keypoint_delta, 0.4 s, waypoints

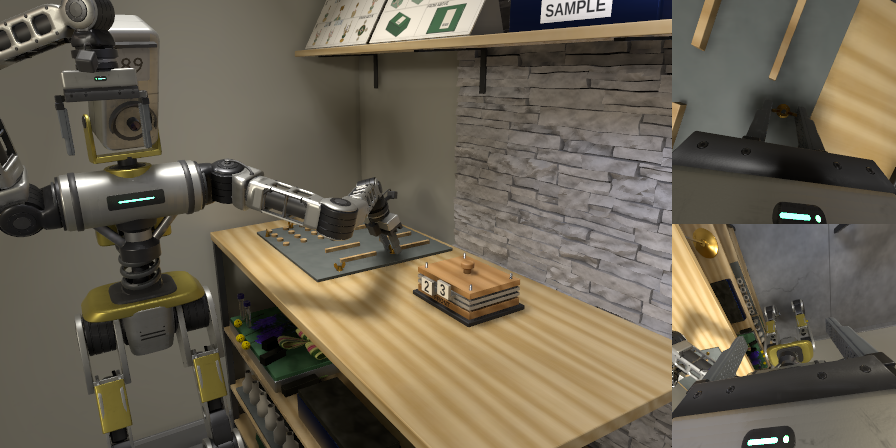R -386 120 897, 0 100 0, -89 0 -46, 110. L 147 536 1488, 33 91 25, 60 0 -80, 33. Base. Camera 571, -1 29 96, 100 4 0

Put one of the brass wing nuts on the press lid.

R500500500 L500508500478501526519501472 B500500500
